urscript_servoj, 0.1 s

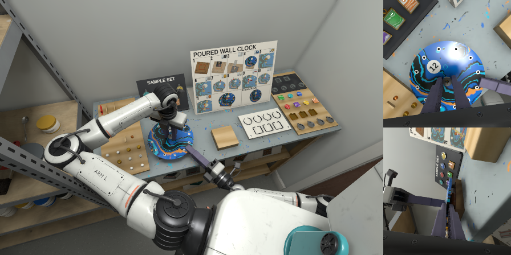R joints 47 0 -104 91 -57 -34 16, 336 309 42, 39 92 0, 0 0 -100, 6. L joints 63 85 -61 119 -91 93 -147, 355 401 62, 0 0 -100, 0 -100 0, 24. Torso joints 352. Base. Camera 23 207 744, 51 16 -85, 36 -93 4
servoj([0.8257, -0.0054, -1.8082, 1.5931, -0.9930, -0.6020, 0.2766]) # right
rq_move(243) # right
servoj([1.0964, 1.4847, -1.0571, 2.0742, -1.5856, 1.6267, -2.5602]) # left
rq_move(208) # left
set_torso([0.352])
set_base([0.000, 0.000, 0.0000])

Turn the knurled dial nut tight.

rq_move(255) # right
servoj([1.0864, 1.4848, -1.0496, 2.0747, -1.5878, 1.6247, -2.8480]) # left
rq_move(254) # left
